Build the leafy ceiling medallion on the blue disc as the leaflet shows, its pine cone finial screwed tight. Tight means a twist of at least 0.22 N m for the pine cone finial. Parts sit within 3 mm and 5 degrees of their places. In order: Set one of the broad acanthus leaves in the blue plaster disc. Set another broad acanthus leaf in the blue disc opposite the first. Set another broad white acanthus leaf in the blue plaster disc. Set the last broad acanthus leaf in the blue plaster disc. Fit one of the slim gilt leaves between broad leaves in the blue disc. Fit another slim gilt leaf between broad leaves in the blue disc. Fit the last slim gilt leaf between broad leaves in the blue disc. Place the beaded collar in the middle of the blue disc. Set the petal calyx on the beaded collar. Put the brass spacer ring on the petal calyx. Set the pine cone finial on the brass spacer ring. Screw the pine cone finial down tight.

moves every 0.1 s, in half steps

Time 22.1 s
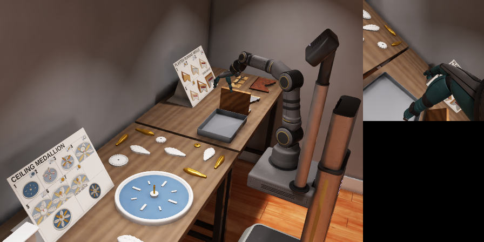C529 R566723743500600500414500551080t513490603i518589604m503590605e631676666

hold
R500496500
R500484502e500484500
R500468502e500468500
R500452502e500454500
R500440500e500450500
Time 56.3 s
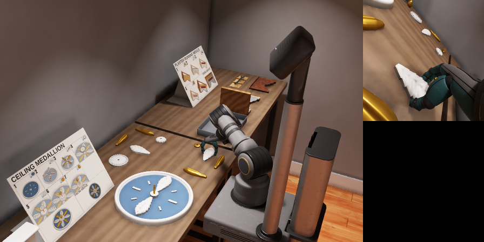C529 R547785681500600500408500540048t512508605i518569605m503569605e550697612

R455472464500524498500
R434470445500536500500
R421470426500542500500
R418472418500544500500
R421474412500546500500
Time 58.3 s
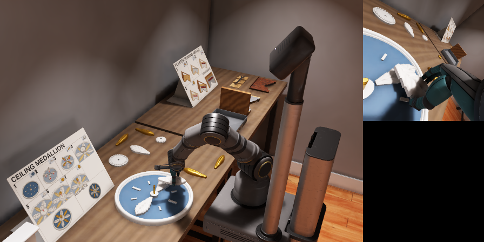C529 R503771600500600501515499599048t513509604i518569605m503569605e534666532

R500522391500544500500
R502532401498542500500
R503538430498534500500
R502536460498524500500
R501524484
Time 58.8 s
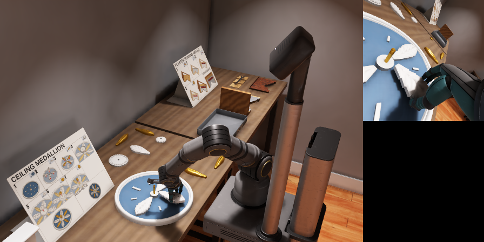C529 R504777581500600501543499590048t513509604i518569605m503569605e534671523

hold
hold
hold
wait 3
R501498504
hold
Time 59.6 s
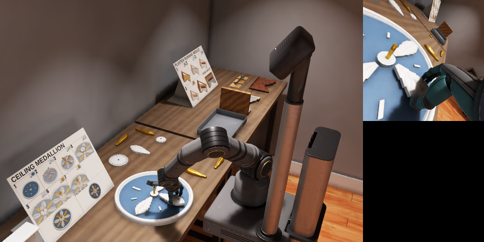C529 R504779580500600500544500590048t513509604i518569605m503569605e533672523

hold
hold
R497502504500498500500
R497506504500494500500
R497512504
R500516502
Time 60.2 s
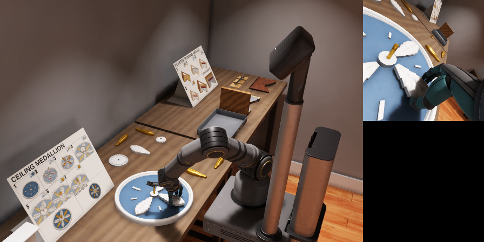C529 R503780581500600500542500591048t513509604i518569605m503569605e533673523

R500516502t500519497
R500512502
hold
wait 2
Rt500510500i500494500m500497500
Rt501500500i500499500m500499500
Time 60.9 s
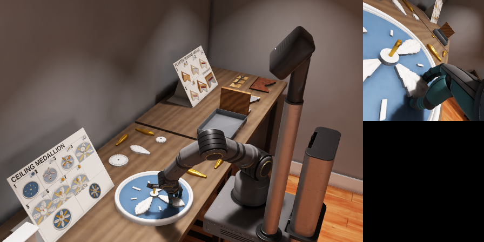C529 R503782581500600500542500591048t512508604i518569606m503569605e531674523

Rt500499500i500501500m500501500
R500496502t500499500i500502500m500502500
R500484502t500499500i500502500m500503500
R499466506t500498500i500503500m500503500
R496450526500502500500t500495500i500506500m500506500
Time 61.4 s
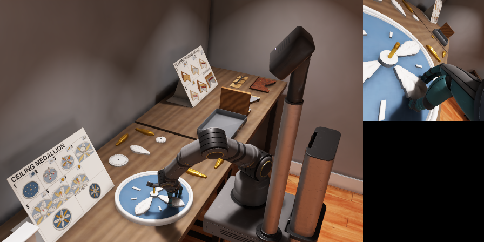C529 R503780581500600500542500591054t513506604i518572606m503572605e533673523

R489440553t500498500i500503500m500503500
R480454584500504500500t500497500i500503500m500504500
R473472605500506500500
R471492617500506500500
R470502621500506500500
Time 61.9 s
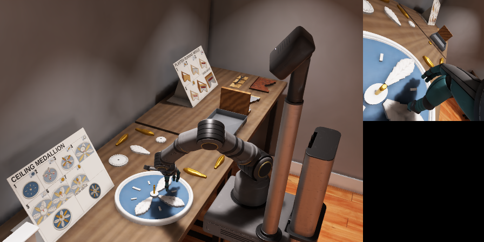C529 R499771598500600500545500589062t513502605i518576606m503577605e529670533

R470506621500506500500
R471506619500506500500
R471504615500506502500
R474504607502506502500
R480502584
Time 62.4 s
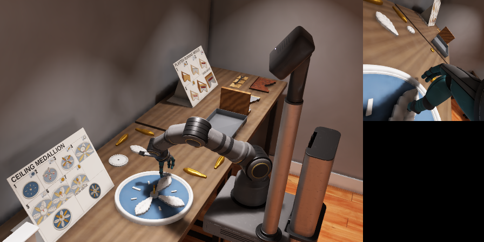C529 R493772623500600500549500587062t513502605i518577606m503577605e520678549

R486500559
R493498531
R498498514500500500500
hold
hold
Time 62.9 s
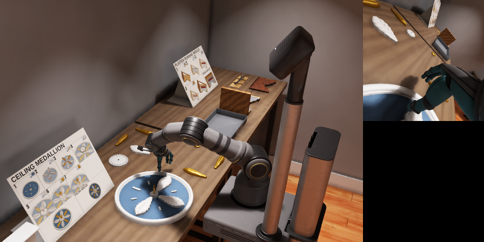C529 R491772631500600500550500587062t513502605i518577606m503577605e518681555

hold
hold
hold
R500500498
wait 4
B506497500
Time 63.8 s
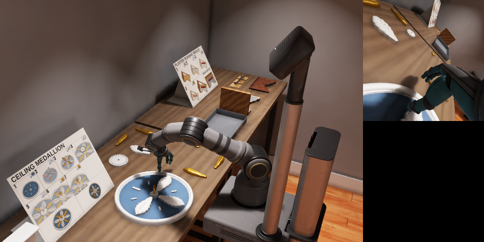C529 R491772631500600500550500587062t513502605i518577606m503577605e518681554

B516491500
B527484500
B537478500
B546474500
B552471500
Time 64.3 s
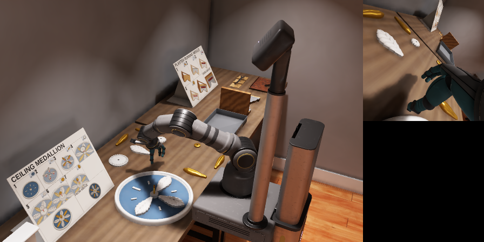C529 R480772648500600500550500587062t513502605i518577606m503577605e508681569

B555468500
B556467500
R502500502 B555468500
B552471500
B546474500
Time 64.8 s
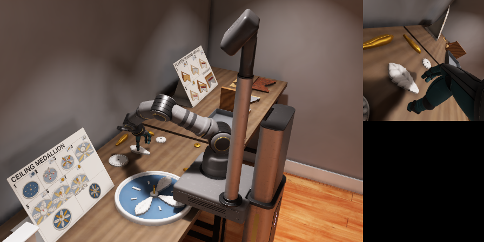C529 R461773676500600500550500587062t513502605i518577606m503577605e490681597

B538479500
B528484500
B516490500
hold
hold
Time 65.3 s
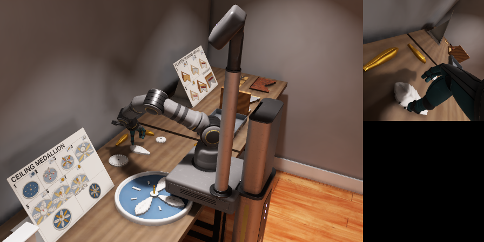C529 R455773686500600500550500587062t513502605i518577606m503577605e482681610

hold
hold
hold
hold
R502512498
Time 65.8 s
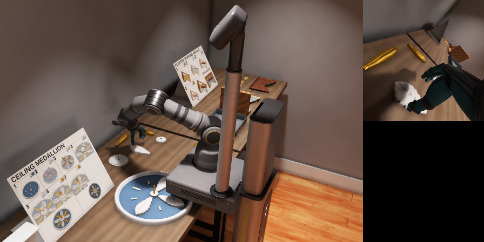C529 R455773686500600500550500587062t513502605i518577606m503577605e482681610

R503526496
R502544498
R500554500t500503500i500499500m500497500
R502552500t500505500i500497500m500495500
R500544500t500505500
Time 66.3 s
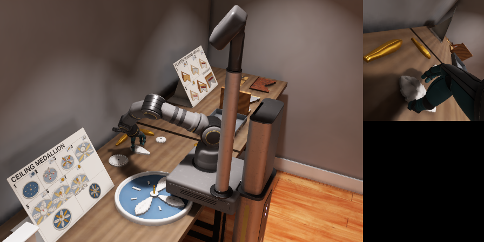C529 R455782685500600500550500587057t513505605i518575606m503574605e480686610

R500530500t500505500i500496500m500495500
R500520502t500505500i500496500m500495500
Ri500496500m500495500
Rt500499500i500496500m501500500
Rt500499500i500501500m501500500
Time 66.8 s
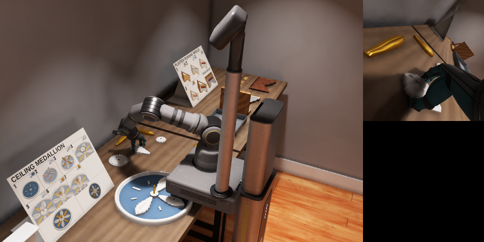C529 R455785685500600500550500586051t513507605i518571606m503570605e479689611

R500502500t500507500i500497500m500498500
Rt501515499i499493499m500495499
Rt501520498i499489499m500493499
hold
Rt501519497i500489499m500492499
hold
R500498500
R501486492
R501470480500498500500
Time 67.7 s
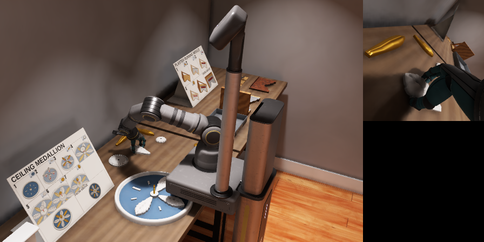C529 R455785685500600500550500587048t513509604i518570605m503570605e479689611

R505458446
R506454414
R508458386500498500500
R508464376
R509474372498498500500
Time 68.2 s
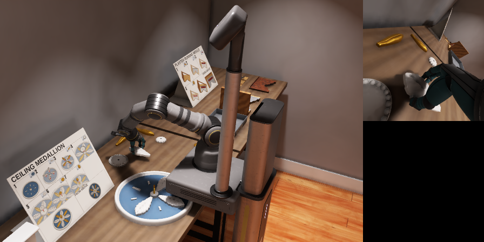C529 R456776666500600500549500587048t513509604i518570605m503570605e485679596

R509478372498498500500
R509484370
R509486370500498500500
R507490369500498500500
R509494370
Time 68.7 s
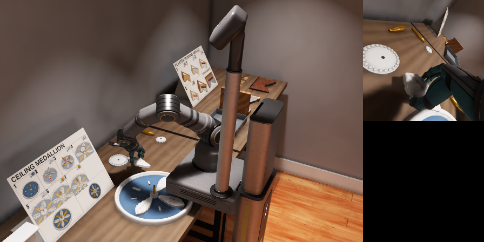C529 R458773638499600500547500588048t513509604i518570605m503570605e496672581

R509498370498498498500
R509504370
R506512375498496498500
R506522386
R506528416500498500500
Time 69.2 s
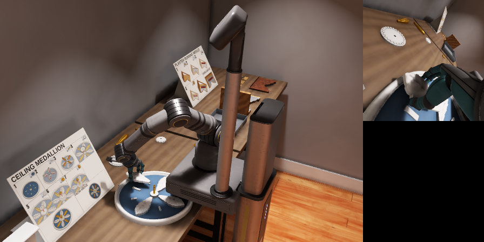C529 R459774609500600500545500589048t513509604i518570605m503570605e504672571

R504530448
R502522478
hold
R500502500
hold
hold
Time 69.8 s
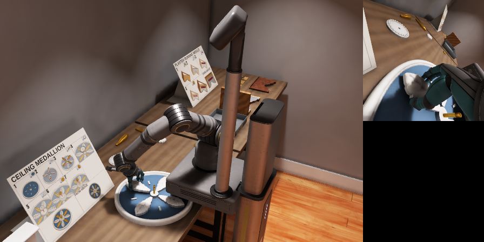C529 R460779602500600500545500589048t513509604i518570605m503570605e504675568

R500502502498500500500
R497506504
R497512504
R500516502
R500516502
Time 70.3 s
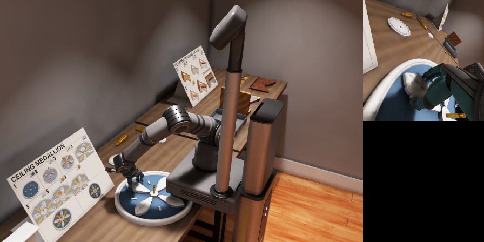C529 R460781603500600500545500589048t513509604i518570605m503570605e503676568

R500512502
R500506502
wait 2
Rt500509500i500494500m500496500
R500498502t500501500i500499500m500499500
Rt500499500i500501500m500501500
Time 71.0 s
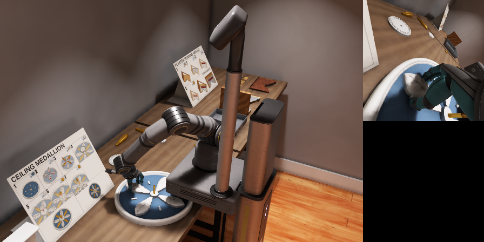C529 R460782603500600500545500589050t513508605i518570605m503570605e502678567

R500496502t500499500i500502500m500502500
R500480502t500499500i500502500m500503500
R501462508t500498500i500503500m500503500
R502448539t500494500i500506500m500505500
R502446573500502500500t500503500i499497500m501497500
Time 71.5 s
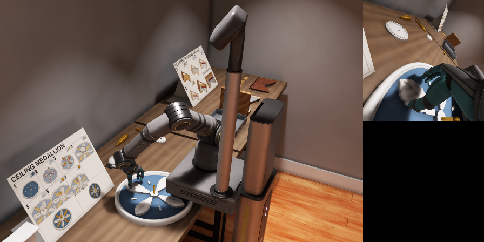C529 R460776606500600500545500589058t513504605i518576606m503575605e504674569

R505458606t500505500m501495500
R504470624500502500500t500505500i500496500
R505480632t500504500i500496500m500495500
R504484634500502500500t500501500i500499500m500499500
R506490635t500507500i500495500m500498500
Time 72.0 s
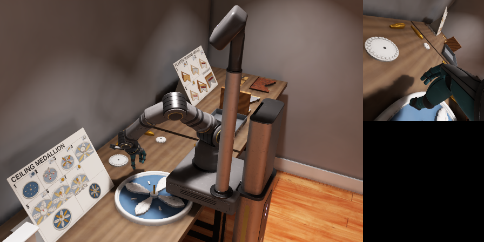C529 R461770633500600499547501588046t513510605i518569606m504568605e501669578

R506492635t500499500i500500499
R506494635t500506499i500495499m500497499
R504494634t500499500i500499500m500499500
R504496634500502500500
R504498634
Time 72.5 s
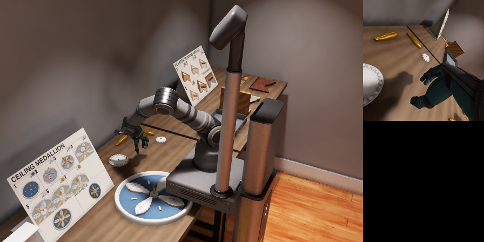C529 R462769662500600499548501588041t513512605i518566605m504567605e492670592

R504500634t500499500
R505502632
R505504632502502502500
R505504632
R504506634
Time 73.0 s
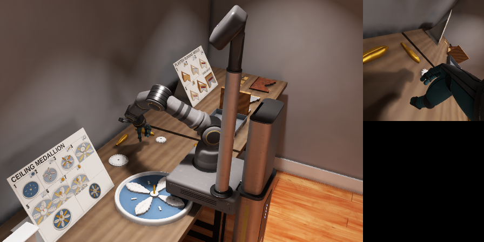C529 R463769691500600499549501587042t513512605i518566605m504567605e485676610

R504508634
R505514632
R505516631500502500500
R506522627
R505528616
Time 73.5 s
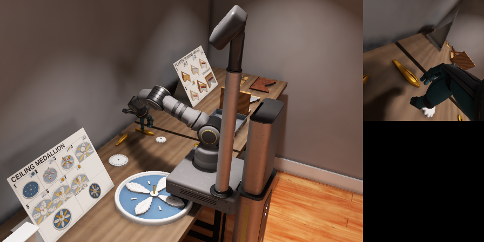C529 R464773720501600499550501587042t513512605i518566605m504567605e484687632

R504532588
R501532555502500502500
R498522526
hold
hold
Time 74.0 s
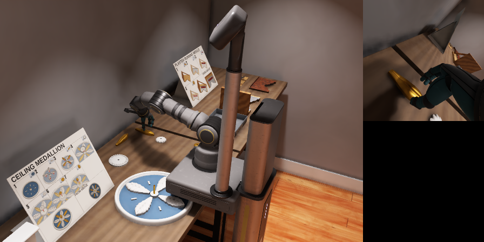C529 R464778729500600499550501587042t513512605i518566605m504567605e486697643

R500500500
hold
R500502500
R500512498
R501526496t500503500i500497500m500497500
R501534496t500505500i500495500m500495500
R500536498t500505500i500495500m500495500
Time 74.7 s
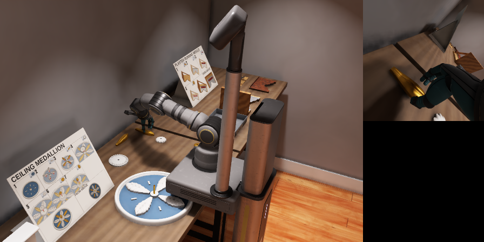C529 R464781729500600499549501587038t513514605i518564605m504564605e486699643

R500528500t500505500i500495500m500495500
R500518502502500500500t500504500i500495500m500495500
R500510500t500504500i500495500m500495500
Rt500504500i500495500m500495500
Rt499500500i500499500m500495500
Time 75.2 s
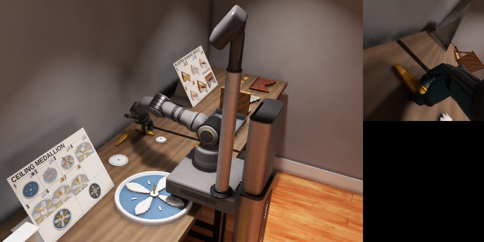C529 R464785729500600500550500587027t513518605i518558606m504557606e485702643

Rt500503499i500498499m500499499
Rt500508498i500495499m500499499
Rt501513497i500493498m500498498
Rm500497499
Ri500492498m500496499
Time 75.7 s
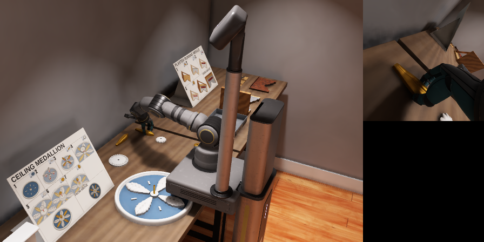C529 R464786729500600500549500587025t513520604i518557605m504557605e485702643

hold
R500498500
R501486496498496500500
R498472486500492500500
R493458456500480500500
R488454423500470500500
R482460398500460500500
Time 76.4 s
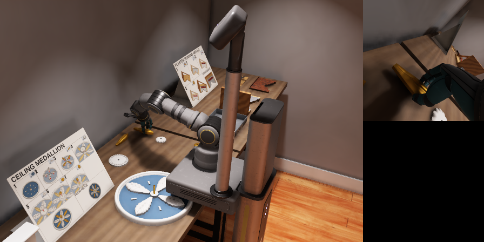C529 R463780723500600500540500591025t513519604i518557605m504557605e484692636

R482470386500458500500
R481480381500458500500
R481484379498458498500
R481488379498458498500
R481488379498458500500
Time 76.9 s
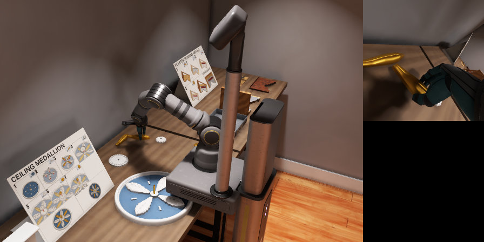C529 R459775697500600500509500600025t513519604i518557605m504557605e485677617

R481488379498458500500
R481488381498458500500
R482488386500460500500
R483488394500462500500
R487488417500470500500
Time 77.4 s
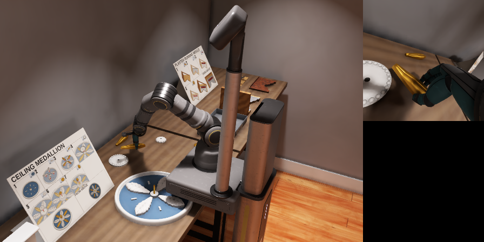C529 R454772671500600501478499598025t513519604i518557605m504557605e491669599

R491490444498480500500
R495494471498490500500
hold
hold
hold
hold
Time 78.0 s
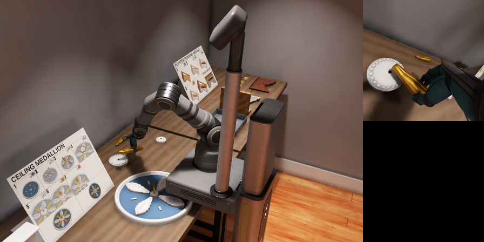C529 R453771663500600500469500595025t513519604i518557605m504557605e494667595

B495502500
B485506500
B474511500
B465516500
B457520500
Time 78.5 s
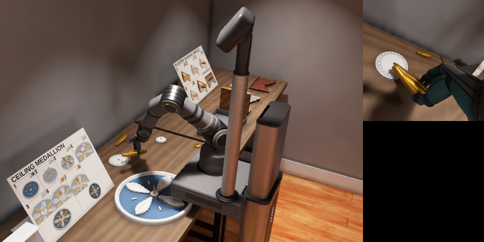C529 R460771655500600500469500595025t513519604i518557605m504557605e501667587

B449522500
B444524500
B440526500
B438528500
B438528500
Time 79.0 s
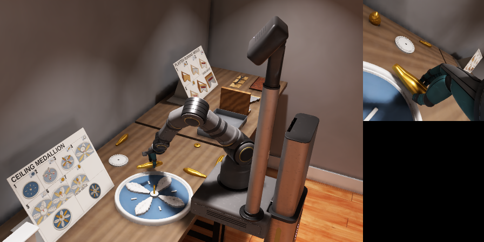C529 R480771630500600500469500595025t513519604i518557605m504557605e521667562

B441526500
Rt502512498i499492498 B444524500
B450522500
B457519500
B466515500
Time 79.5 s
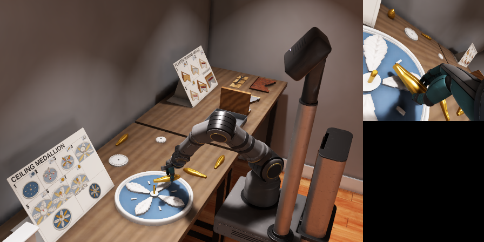C529 R500771606500600500469500595025t514520605i518557605m504557605e541667538

B475511500
B485506500
hold
hold
hold
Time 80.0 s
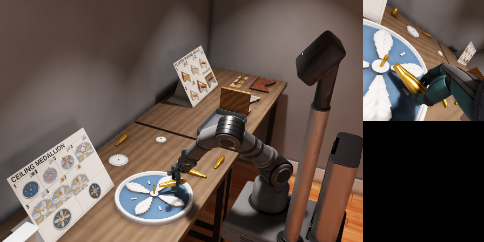C529 R505771600500600500469500595025t514520605i518557605m504557605e546667532

hold
hold
hold
R502516500500498500500
R502532500500494500500
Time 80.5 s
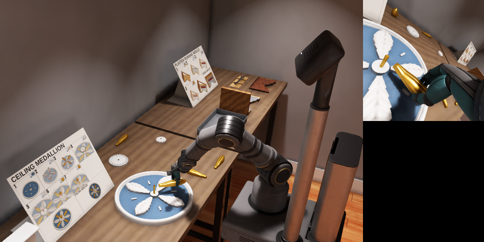C529 R505772600500600500469500595025t514520605i518557605m504557605e545667532

R504546501500492500500
R502546500500492500500
R502532500500494500500t500512497
R502518500
R500512500
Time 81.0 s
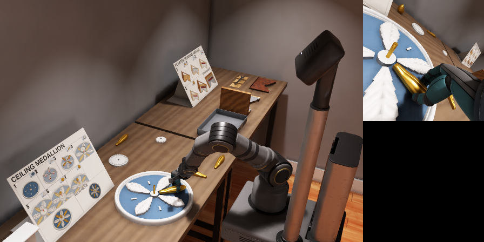C529 R505780600500600500464500593025t513520605i518557605m504557605e541673532

R500512500
R500512500
R502510502
R502506502
hold
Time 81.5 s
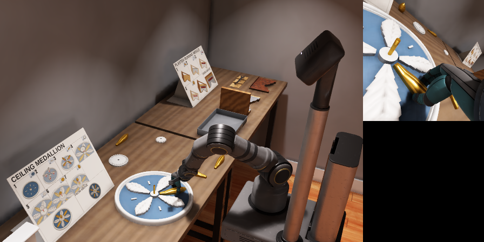C529 R505782600500600500464500593025t513520604i518557605m504557605e539675532

hold
Rt500506499i500496499m500498499
R500500502t500499500i500499500m500499500
Ri500501500m500501500
R500496500t500498500i500502500m500502500
R500480500t500498500i500503500m500503500
R501462504500502500500t500498500i500503500m500503500
R509448520500514500500t500495500i500506500m500507500
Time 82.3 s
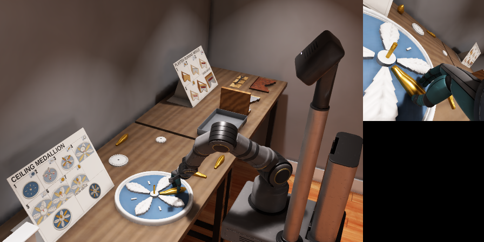C529 R505778600500600500465500594032t513516605i518561605m504560605e541672532

R516446537500528500500t500499500i500502500m500503500
R527456557500540500500t500496500i500505500m500505500
R531472572500544500500i500503500m500503500
R536486579500546500500
R537494581500546500500t500499500
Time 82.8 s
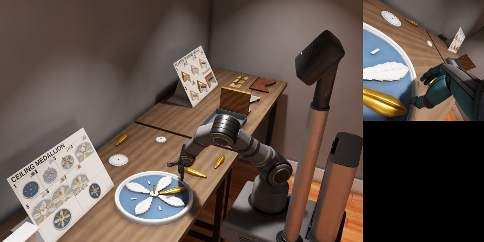C529 R512771613500600500494500600041t513512605i518566605m503566605e543669537

R537500581500548500500
R537504581500546500500
R537510581500546500500
R537514581500546500500
R534520576500544500500
